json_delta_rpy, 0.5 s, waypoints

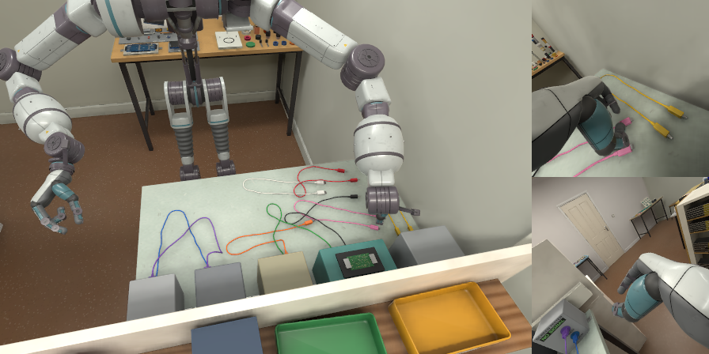R 608 -395 160, 74 51 -44, 57 -82 1, 12, tips 22 35 153, 23 80 155, 8 55 93. L 665 598 23, 7 15 -99, 89 -45 -1, 12, tips 24 -35 133, 26 -81 136, 9 -55 93. Base. Camera 1180 28 943, -63 17 -76, 21 98 4

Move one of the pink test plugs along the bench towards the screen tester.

{"right": {"position": {"x": -0.1, "y": 0.1, "z": 0.3}, "thumb": {"thumb_x": -0.1, "thumb_y": -0.7, "thumb_z": 0.7}, "index": {"index_x": -0.1, "index_y": 0.5, "index_z": 0.1}, "middle": {"middle_x": 0.0, "middle_y": 0.1, "middle_z": 0.1}}, "left": {"position": {"x": 7.0, "y": 12.7, "z": -19.8}, "rotation": {"roll": 0.0, "pitch": 0.0, "yaw": 0.7}, "thumb": {"thumb_x": 0.1, "thumb_y": 0.2, "thumb_z": 0.0}, "index": {"index_x": -0.2, "index_y": 0.0, "index_z": -0.1}, "middle": {"middle_x": 0.0, "middle_y": 0.0, "middle_z": 0.1}}}
